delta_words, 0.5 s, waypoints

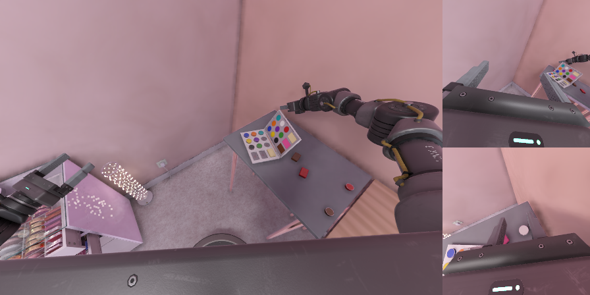R 373 531 702, -29 65 70, 93 0 38, 44. L -454 393 243, 36 7 93, 93 -9 -35, 110. Camera 648, 0 79 61, 100 0 0

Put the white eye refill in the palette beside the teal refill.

R right 4 down 95 away 2 tipaway 1 cw 12 L right 0 tipaway 0
